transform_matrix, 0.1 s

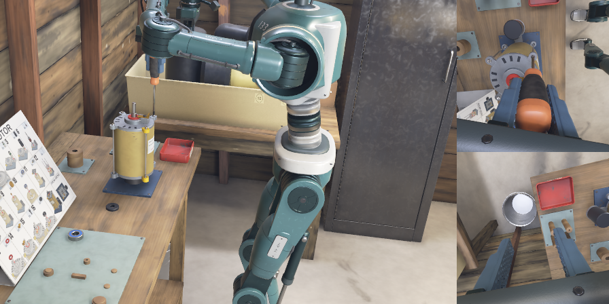R 374 -305 384, -1 -1 -100, -1 100 -1, 50. L 433 -48 369, 1 0 -100, -95 32 -1, 29. Base. Camera 67 1611 921, 7 -90 -43, -99 -11 7
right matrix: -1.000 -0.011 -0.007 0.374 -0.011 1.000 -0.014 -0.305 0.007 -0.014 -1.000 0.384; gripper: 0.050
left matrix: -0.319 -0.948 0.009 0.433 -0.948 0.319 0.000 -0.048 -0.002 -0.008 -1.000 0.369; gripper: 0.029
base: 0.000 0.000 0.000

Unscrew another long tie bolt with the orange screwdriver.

right matrix: -1.000 -0.011 -0.007 0.375 -0.011 1.000 -0.014 -0.305 0.007 -0.014 -1.000 0.384
left matrix: -0.268 -0.963 0.009 0.433 -0.963 0.268 0.000 -0.048 -0.003 -0.008 -1.000 0.366; gripper: 0.001
